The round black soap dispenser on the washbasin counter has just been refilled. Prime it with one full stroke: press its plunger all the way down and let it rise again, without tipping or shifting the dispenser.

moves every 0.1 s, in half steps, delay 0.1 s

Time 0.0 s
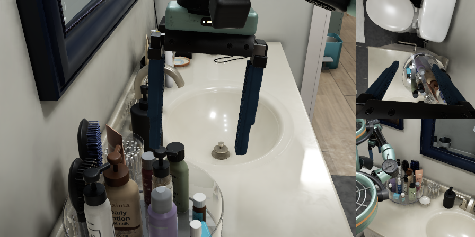C531 R502561335491599491400491504080e552529393

hold
Re498506499
Re491522495
Re484532490
R498502506500504500460
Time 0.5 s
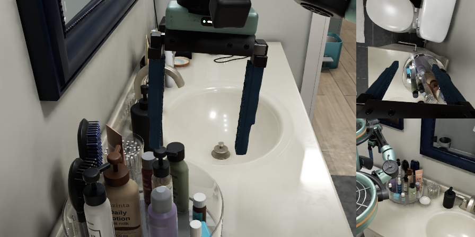C531 R502561335491599491400491504080e551533392

R497504520499510504460e513500520
R494504538497518505460e529484537
R492506554494526507460e537490547
R489510563494530509462e538504550
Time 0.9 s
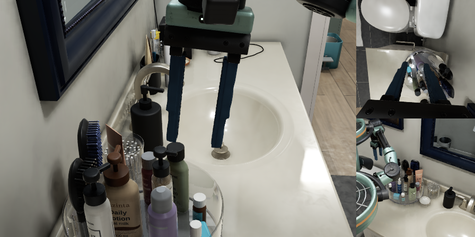C531 R500562341487599491402489515031e554532396

R488512567494532509500
R488510567495534509500
R491510566495534509500
R491510566494532509500
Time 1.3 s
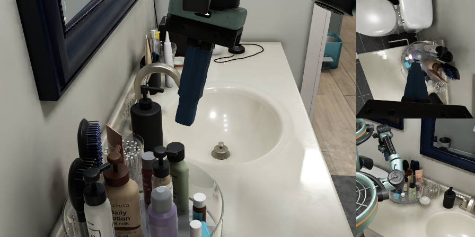C531 R498564356478597491410483539000e562534406

R491510566494532509500
R492512568495534509500
R492512568495534509500
R490512568494532509500e538514527
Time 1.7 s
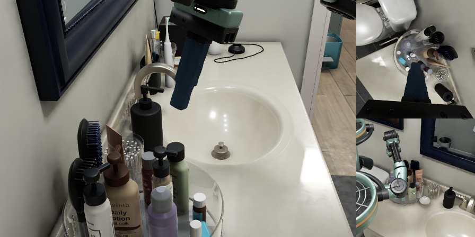C531 R496567371469595493424480561000e570538414

R490512568494532509500e535522524
R492510562495530509500
R493508556495528509500
R494510552496526507500e462630471
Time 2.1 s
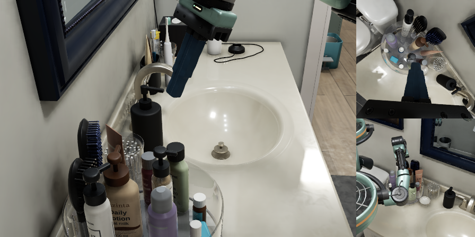C531 R494569387461592497444478580000e577548419

R493514556496528507500e464620463
R491516564496530507500e484578473
R492514568496532507500e495556480
R493516566495534509500e498548483
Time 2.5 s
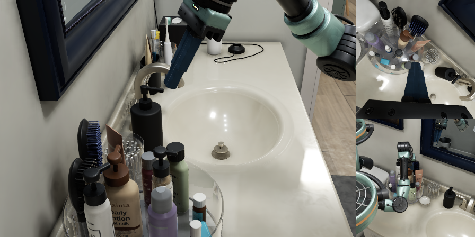C531 R492572400455589503464479591000e572569413

R492518568495534509500e500544484
R492516568495534509500e497538481
R493514566495532509500e495532480
R490516568495532509500e493530480
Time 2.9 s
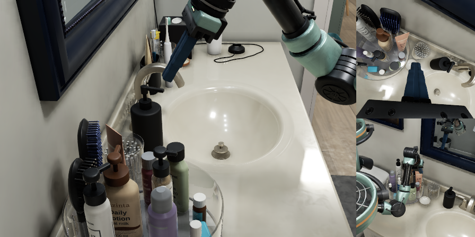C531 R491575413451587510487482597000e572575410

R488518567495534509500e491526479
R490518568495534509500e490524477
R491518566495532509500e486520475
R489520565495532509500e483518473
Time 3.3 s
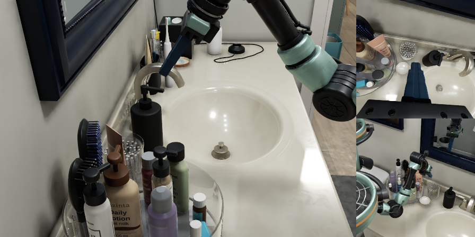C531 R489579428449584519513486598000e570581405

R487520565495534509500e479514470
R487522565495534509500e477510469
R485522564495534511500e472508466
R483524562495534511500e467502462
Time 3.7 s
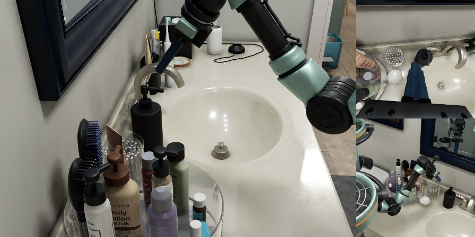C531 R485585445449581529541494591000e564584397

R483524555495530509500e467496462
R483522547498526508500e468492465
R486518536498522506500e473490470
R489512526499516504500e477488477
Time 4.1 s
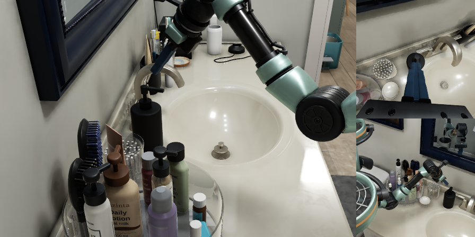C531 R483590454451580535557499582000e559583391

R492506514499508502500e487492486
hold
hold
hold
R488504505
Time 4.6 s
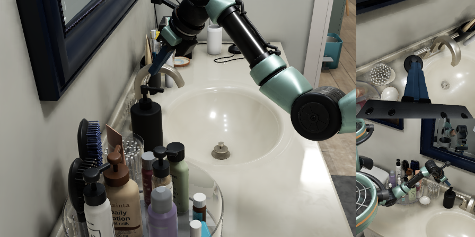C531 R481591457452580537561500579000e555582388

R476512512
R471522517
R471528517e492482500
R478524513e493488496
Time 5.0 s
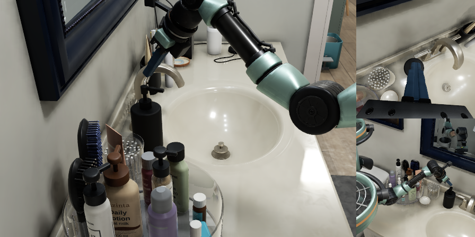C531 R476595460453580537562500579000e554577389

R488522505e499500496
R497518503e502506494
R500518500e499508489
R500516500e497506487
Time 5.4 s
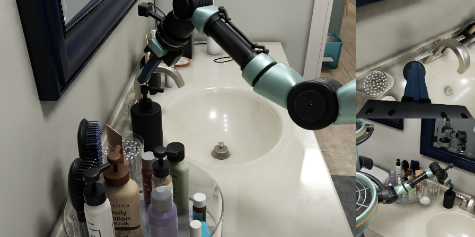C531 R474599461452580537561500579000e553578388

R498516499
R501520498500502500500
R501524498
R501526498
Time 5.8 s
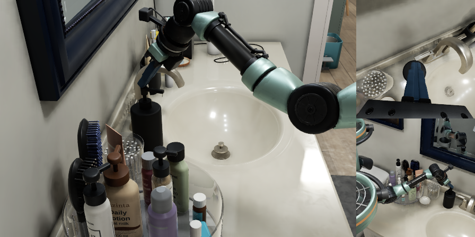C531 R474601461452579538562500579000e553579387

R501528498
R501530498
R501532498
R501532498
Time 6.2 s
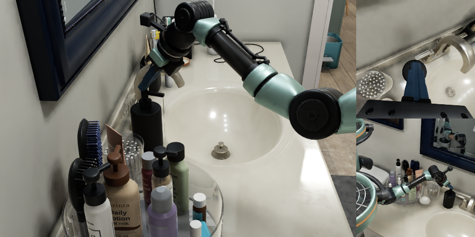C531 R474604461451578539562500578000e554580386

R501534498
hold
hold
hold
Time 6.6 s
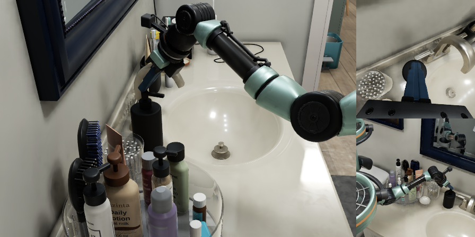C531 R474604461451578539562500578000e554581386

hold
hold
hold
R501526498
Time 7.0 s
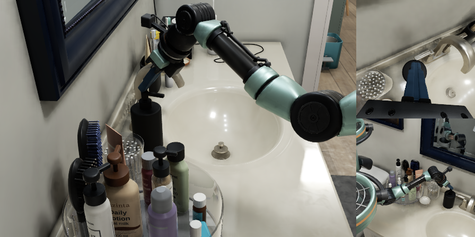C531 R474604461451578539562500578000e554581386

R501518498
R501506498
R500494500
R498488499
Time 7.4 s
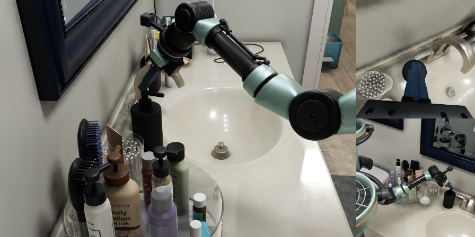C531 R474603461451578539562500578000e554580386

R498480499
R500472500
R500464500
R500474500
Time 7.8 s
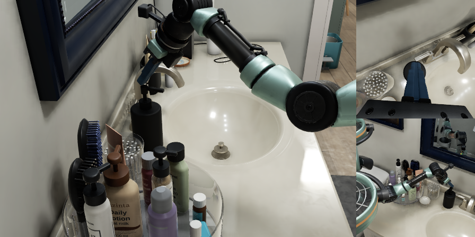C531 R474597461452580538562500578000e552576387

hold
hold
R511484490500498500540e495502488
R526466480498498499540e491504479
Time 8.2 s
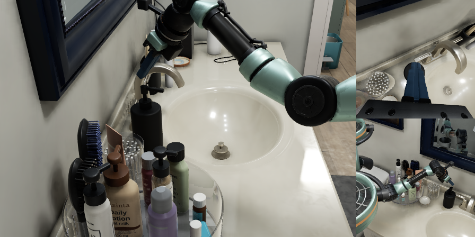C531 R474595461452580538562500578000e552575387

R540454467499500498540e486506467
R550450460499502498540e481504456
R558452453499500498540e475498446
R562456453499500496536e474490441
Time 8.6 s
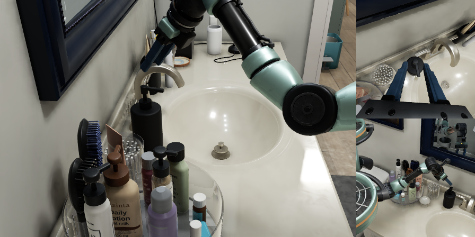C531 R482585455453580537562500579044e549576380

R558464453497500495500e478486444
R553472458e482484452
R545480464e485486455
R536484472e488486466
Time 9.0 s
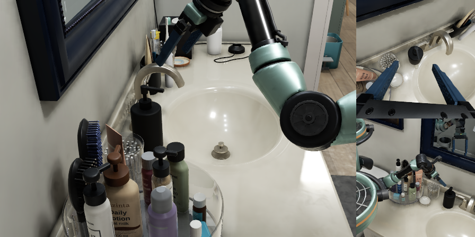C531 R496577444454581536561500579080e544574366

R521492483499500498500
hold
hold
hold
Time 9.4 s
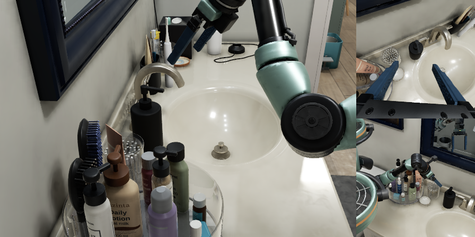C531 R500575441454582535561500579080e543573363

hold
hold
hold
hold
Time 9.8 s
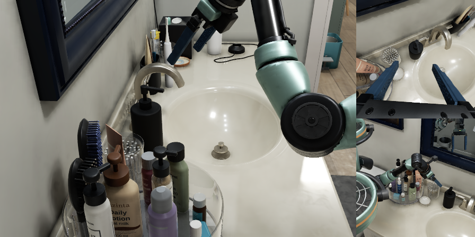C531 R500575441454582535561500579080e543573364

hold
hold
hold
hold
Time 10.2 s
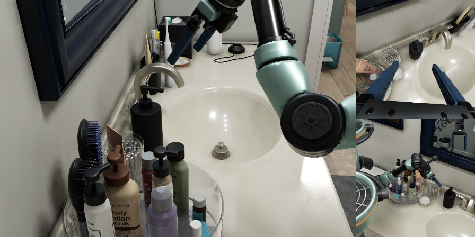C531 R500575441454582535561500579080e543573364

hold
hold
hold
hold
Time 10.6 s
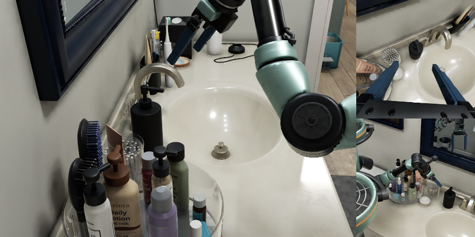C531 R500575441454582535561500579080e543573364

hold
hold
hold
hold
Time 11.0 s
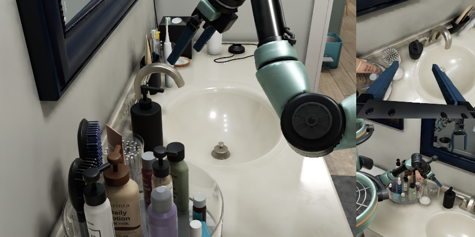C531 R500575441454582535561500579080e543573364

done
